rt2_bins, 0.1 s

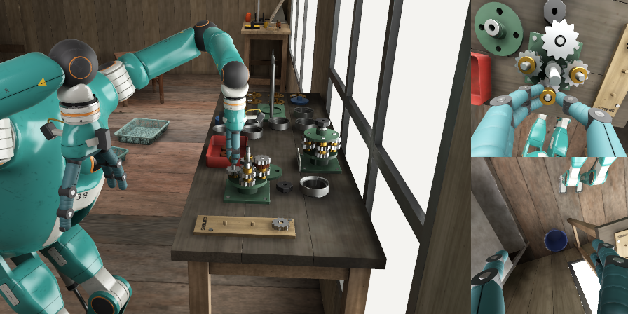R 387 -299 247, 1 1 -100, 0 100 1, 126, tips 0 -75 146, 12 74 147, -12 74 147. L 453 239 114, 0 0 -100, 41 -91 0, 16, tips 0 16 144, 12 -16 146, -12 -17 146. Base. Camera 841 -865 633, -30 86 -41, 94 33 1

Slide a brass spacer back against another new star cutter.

0 128 128 128 128 128 128 0 128 128 128 128 128 128 128 128 128 127 128 124 128 128 128 254 128 128 128 128 128 128 128 128 128 128 128 128
